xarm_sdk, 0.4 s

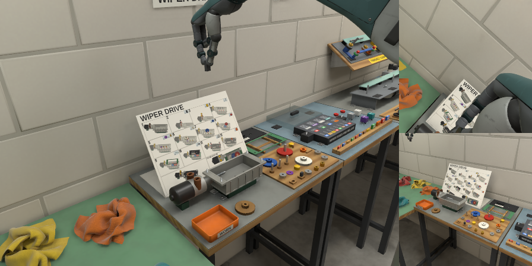R 133 600 1351, -7 1 -100, 24 97 -1, 0, tips 15 38 124, 16 56 125, 6 45 63. Base. Camera -411 231 1472, 73 54 -41, 57 -82 -4
arm.set_servo_cartesian([133.4, 600.1, 1351.4, -179.4, -3.9, 165.9])
arm.set_gripper_position(0)
arm.move_thumb(15.2, 38.0, 124.3)
arm.move_index(16.1, 55.7, 125.4)
arm.move_middle(6.4, 44.9, 62.7)
base.move(0.0, 0.0, 0.0)

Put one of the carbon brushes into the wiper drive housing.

arm.set_servo_cartesian([157.7, 635.0, 1267.2, -179.8, -4.2, 164.1])
arm.move_thumb(16.6, 49.9, 120.4)
arm.move_index(17.7, 43.0, 120.5)
arm.move_middle(6.4, 44.9, 63.4)
